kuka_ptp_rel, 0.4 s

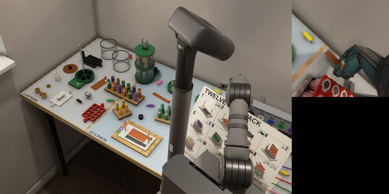R joints -39 54 -9 74 -27 21 51, 578 301 860, 0 0 -100, 99 14 0, 6, tips 15 24 91, 15 50 92, 6 37 55. Torso joints 566. Base. Camera -589 -249 2029, 50 52 -69, 72 -69 0

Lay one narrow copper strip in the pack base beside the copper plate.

PTP_REL {A1 2.67, A2 -10.33, A3 4.27, A4 -0.88, A5 2.82, A6 10.62, A7 -7.01}
GRIP(0.0)
SET_index({index_x -0.1, index_y -1.0, index_z -0.3})
SET_middle({middle_x 0.0, middle_y 1.0, middle_z -0.8})
